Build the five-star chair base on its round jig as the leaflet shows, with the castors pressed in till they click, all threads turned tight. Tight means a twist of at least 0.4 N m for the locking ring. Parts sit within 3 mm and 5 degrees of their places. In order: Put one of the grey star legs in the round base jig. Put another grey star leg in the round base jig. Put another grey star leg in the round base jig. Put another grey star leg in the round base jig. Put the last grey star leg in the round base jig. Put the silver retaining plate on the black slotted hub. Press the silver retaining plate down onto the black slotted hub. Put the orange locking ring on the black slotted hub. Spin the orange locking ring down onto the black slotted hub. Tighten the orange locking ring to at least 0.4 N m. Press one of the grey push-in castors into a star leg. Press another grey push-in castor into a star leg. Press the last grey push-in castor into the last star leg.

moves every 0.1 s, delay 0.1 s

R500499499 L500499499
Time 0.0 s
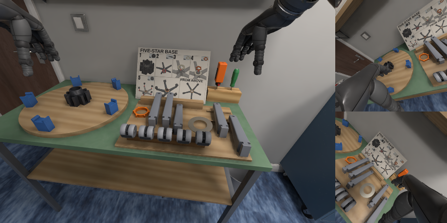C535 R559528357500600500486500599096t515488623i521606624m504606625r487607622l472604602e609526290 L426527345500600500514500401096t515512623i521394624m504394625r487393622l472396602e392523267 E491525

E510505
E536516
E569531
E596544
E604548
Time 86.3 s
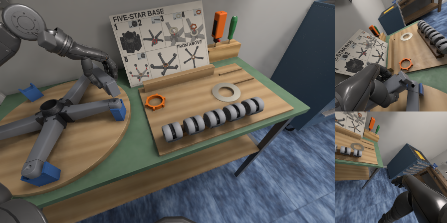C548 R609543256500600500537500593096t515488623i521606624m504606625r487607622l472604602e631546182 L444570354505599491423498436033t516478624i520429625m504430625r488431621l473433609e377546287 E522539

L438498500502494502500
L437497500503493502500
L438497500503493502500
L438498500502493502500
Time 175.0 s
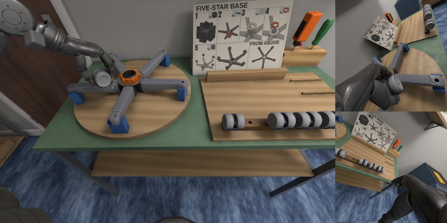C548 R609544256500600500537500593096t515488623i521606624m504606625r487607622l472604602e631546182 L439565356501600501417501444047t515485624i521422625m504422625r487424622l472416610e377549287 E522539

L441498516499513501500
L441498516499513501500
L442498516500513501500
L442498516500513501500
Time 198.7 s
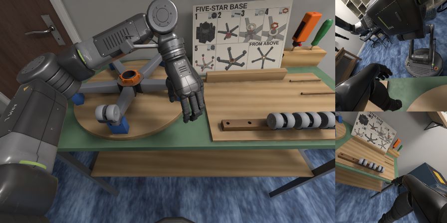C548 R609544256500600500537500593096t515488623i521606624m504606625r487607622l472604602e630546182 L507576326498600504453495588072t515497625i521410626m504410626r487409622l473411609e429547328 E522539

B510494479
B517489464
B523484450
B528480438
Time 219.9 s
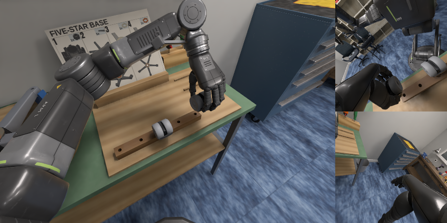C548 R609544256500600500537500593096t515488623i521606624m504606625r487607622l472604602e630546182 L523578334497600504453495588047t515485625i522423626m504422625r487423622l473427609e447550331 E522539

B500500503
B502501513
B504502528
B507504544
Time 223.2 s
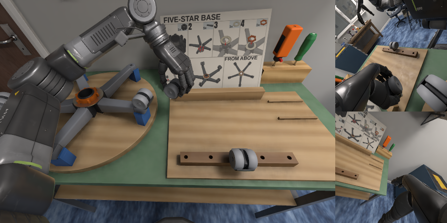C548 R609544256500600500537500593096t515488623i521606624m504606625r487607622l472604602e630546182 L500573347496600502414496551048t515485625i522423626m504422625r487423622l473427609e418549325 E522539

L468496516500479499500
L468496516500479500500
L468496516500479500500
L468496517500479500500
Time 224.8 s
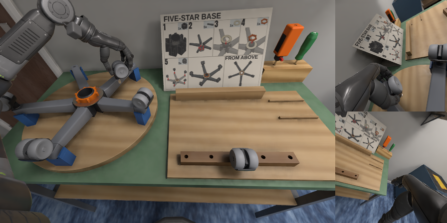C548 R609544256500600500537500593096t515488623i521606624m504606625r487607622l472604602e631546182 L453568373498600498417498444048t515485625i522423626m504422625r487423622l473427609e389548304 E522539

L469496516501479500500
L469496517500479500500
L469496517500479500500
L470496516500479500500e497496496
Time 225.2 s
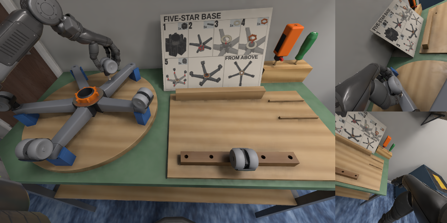C548 R609544256500600500537500593096t515488623i521606624m504606625r487607622l472604602e631546182 L441568380499600498436498424048t515485625i522423626m504422625r487423622l473427609e387548302 E522539

L469496516501479500500
L469496516501479501500
L469497516501479501500
L470496516501479501500
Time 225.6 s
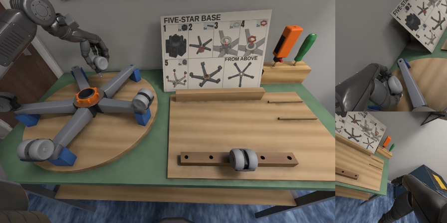C547 R610544257500600500537500593096t515488623i521606624m504606625r487607622l472604602e631547182 L429567387499600498459498409048t515485625i522423626m504422625r487423622l473427609e387547302 E522539

L470495516501479500500
L469495516501479500500
L469495516501479500500t503460487i498523494
L469496516500479501500
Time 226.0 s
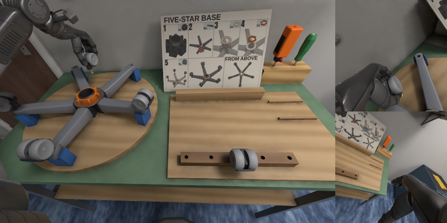C548 R610544257500600500537500593096t515488623i521606624m504606625r487607622l472604602e631546182 L418566393500600499486499401048t515485625i522423626m504422625r487423622l473427609e388547303 E522539

L470496517500479501500
L470496517501479500500
L470496516501479500500e509492510
L469495516501479500500
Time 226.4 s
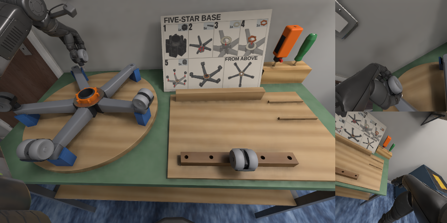C548 R610544257500600500537500593096t515488623i521606624m504606625r487607622l472604602e631546182 L406565400500600499514499401047t516485624i520423625m504422625r487423622l473427609e391545306 E522539

L469495516501479501500
L470496516501479501500
L472496515500479501500
L476496512500483501500
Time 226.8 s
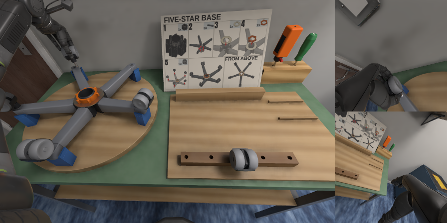C548 R610544257500600500537500593096t515488623i521606624m504606625r487607622l472604602e631546182 L394564406500600500541500409047t516485624i520423625m504423625r487423622l473427609e397542311 E522539

L483497509500488501500
L491497504501493501500t501460488m501513497
L496498501
hold
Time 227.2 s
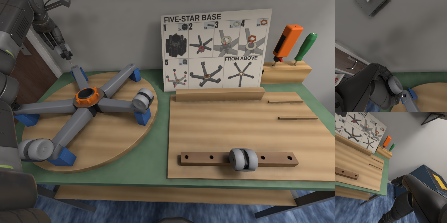C548 R610544257500600500537500593096t515488623i521606624m504606625r487607622l472604602e631546181 L388564410500600500555500416047t516485624i520423625m504423625r487423622l473427609e401540314 E522539

L500498499500500500500
hold
L501498499
hold
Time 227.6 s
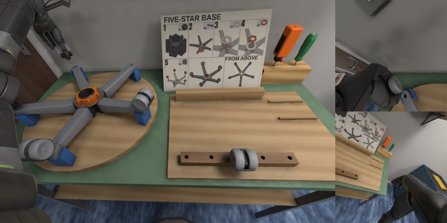C548 R610544257500600500537500593096t515488623i521606624m504606625r487607622l472604602e631546182 L388564410500600500555500416047t515485624i520423625m504423625r487423622l473427609e402540314 E522539

L501503499500501500500
L502511500500502499500
L502517500500503499500
L501517500
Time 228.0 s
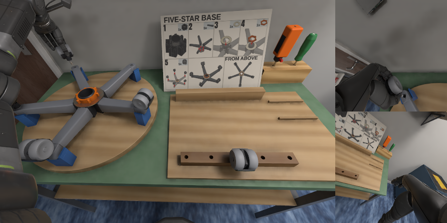C548 R610544257500600500537500593096t515488623i521606624m504606625r487607622l472604602e631546182 L388567410501600500554500416047t515485624i520423625m504423625r487423622l473427609e400542314 E522539

L501514499
L500513499t500460488i500523495r501506499
L500512499
L500511499
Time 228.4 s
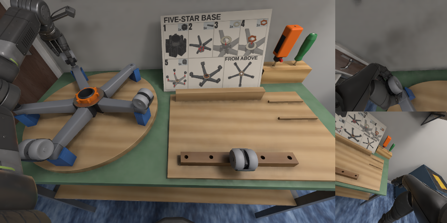C548 R610544257500600500537500593096t515488623i521606624m504606625r487607622l472604602e631546182 L388573410501600500552499415047t515485624i520423625m504423625r487423622l473427609e399545313 E522539

L500510499
L500514499
L499516500
Lt504461488m500513497r501506499
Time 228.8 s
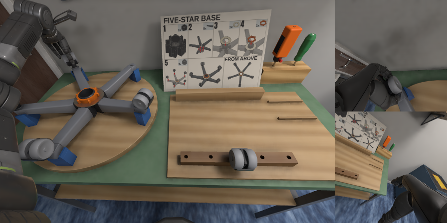C547 R610544257500600501537499593096t515488623i521606624m504606625r487607622l472604602e630547182 L388574411501600501552500415047t514484624i520422625m504422625r487422622l473427609e398546314 E522539

L499511500
L499504500
L499499500
L499496500
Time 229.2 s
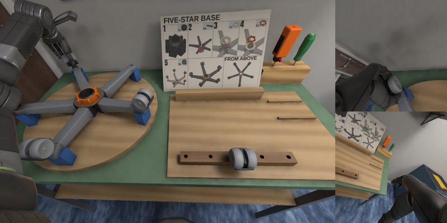C547 R610544257500600500537500593096t515488623i521606624m504606625r487607622l472604602e630547182 L388574411501600500552500415047t515484624i521422626m504422626r487422622l473427609e398546314 E522539

L499495500
hold
hold
hold
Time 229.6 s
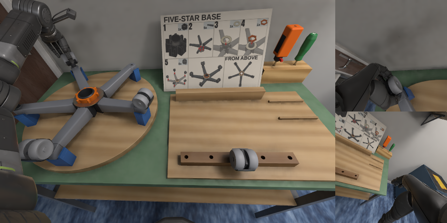C548 R610544256500600500537500593096t515488623i521606624m504606625r487607622l472604602e631546182 L388573410501600500552499415047t515485624i521423626m504423626r487423622l473427609e399545313 E522539

L500498499500500500500
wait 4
Lt502473494i500515497m500508498r500503499
Lt500493500i500504500m500502500r500501500
L500497500t500501500i500499500m500499500r500499500l500499500
L500497499501499501500t500501500i500498500m500498500r500498500l500498500
L501497499t500501500i500498500m500498500r500497500l500497500
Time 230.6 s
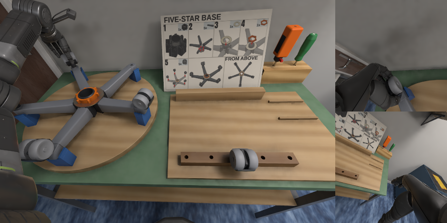C548 R610544257500600500537500593096t515488623i521606624m504606625r487607622l472604602e631546181 L388573410501600499552499415051t515488625i521422626m504421626r487422622l473427609e399545313 E522539

Lt500501500i500498500m500497500r500497500l500497500
Lt500506499i500494500m500494500r500494500l500490500
Lt500509499i500491500m500491500r500491500l501489500
Lt500506500i500494500m500494500r501494500
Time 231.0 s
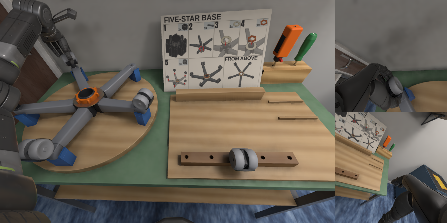C548 R610544257500600500537500593096t515488623i521606624m504606625r487607622l472604602e631546182 L388573410500600500553500415060t515492624i521417626m504416626r487417622l472419610e399545313 E522539

Lt500501500
Ll500499500
Lt500498500
Ll500499500
Ll500499500
L500494499m500501499l500498500
L500481499l499498500
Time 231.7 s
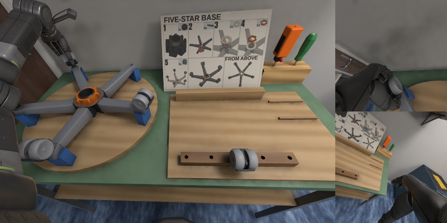C548 R610544257500600500537500593096t515488623i521606624m504606625r487607622l472604602e631546182 L388573410500600500553500415067t515494624i521413626m504412626r488412622l473412609e399545313 E522539

L504468496500502500500
L517463487500507500500
L530468477500512500500
L541481468500516500500
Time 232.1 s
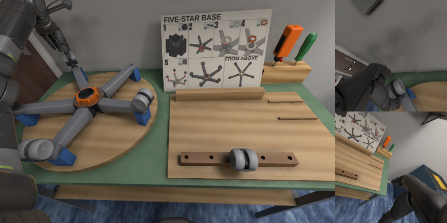C548 R610544257500600500537500593096t515488623i521606624m504606625r487607622l472604602e631546181 L392562408500600500548500412066t515494624i521413626m504413625r488412622l472410609e397542311 E522539

L547492463500518500500
L551499460499520500500
L551501461499520500500e480505479
L552501461499521500500
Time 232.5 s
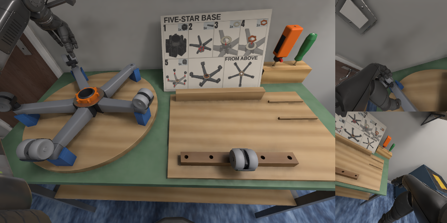C548 R610544257500600500537500593096t515488623i521606624m504606625r487607622l472604602e631546182 L410559394500600501526501403066t515494624i521413626m504413625r488412622l472410609e389545304 E522539

L552501461499521500500
L553501460499521500500
L552501461499520500500
L552501462499520500500
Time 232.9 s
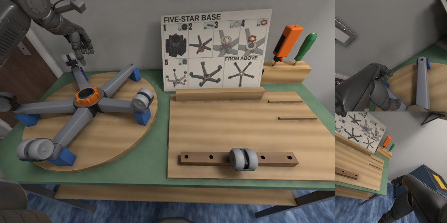C548 R610544257500600500537500593096t515488623i521606624m504606625r487607622l472604602e631546182 L429560379498600501499501400066t515494624i521413626m504413625r488412622l472410609e385546300 E522539

L552501461499521500500
L552501461499521500500
L552501461499521500500e503496504
L553501461499521500500
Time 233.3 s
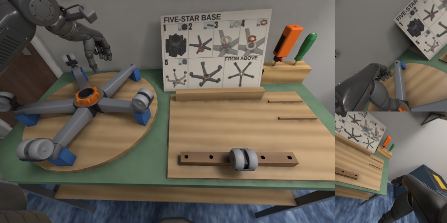C548 R610544257500600500537500593096t515488623i521606624m504606625r487607622l472604602e631546182 L448560365498600501473500404066t515494624i521413626m504413625r488412622l472410609e386546300 E522539

L552500461500520499500
L552501461500520499500
L551501462499520500500
L551501462499521500500
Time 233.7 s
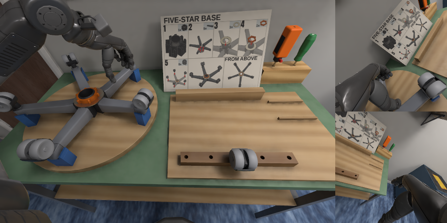C547 R610544257500600500537500593096t515488623i521606624m504606625r487607622l472604602e631546182 L468561350498600502448501414066t515494624i521413626m504413625r488412622l472410609e390545305 E522539

L551500462500520500500e523492521
L551500461500520500500e525492522
L551500462500520500500e531491524
L550500462500520500500e533492524
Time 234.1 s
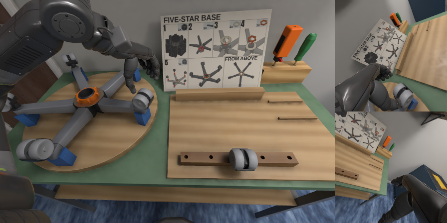C548 R610544257500600500537500593096t515488623i521606624m504606625r487607622l472604602e630546182 L488561335497600502427500431066t515494624i521413626m504413625r488412622l472410609e400542314 E522539

L550501462500520500500e538491524
L550500462500520500500e543492524
L550500462500520500500e547493523
L551500462500521500500e549493521
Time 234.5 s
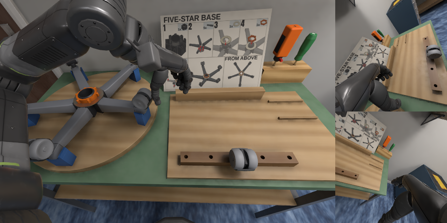C548 R610544256500600500537500593096t515488623i521606624m504606625r487607622l472604602e630546182 L507561321498600503412499453066t515494624i521413626m504413625r488412622l472410609e416539323 E522539

L550501462500520500500e552491517
L550500462500520499500
L549500462500520499500
L549501462500520499500
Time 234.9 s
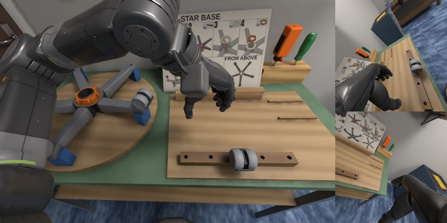C548 R610544257500600500537500593096t515488623i521606624m504606625r487607622l472604602e630546182 L526562306498600504402499478066t515494624i521413626m504413625r488412622l472410609e436536329 E522539

L546506464500519500500
L537521471500515500500
L525535480500511500500
L512539490e511520503
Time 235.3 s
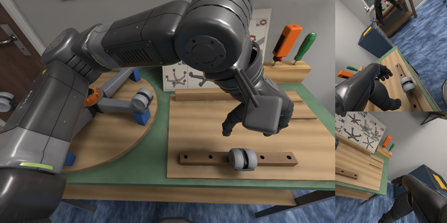C548 R609544257500600500537500593096t515488623i521606624m504606625r487607622l472604602e630546182 L543567294498600505400498501066t515494624i521413626m504413625r488412622l472410609e454539330 E522539

L502530496
L498516499
L498506500500500499500
L499500500
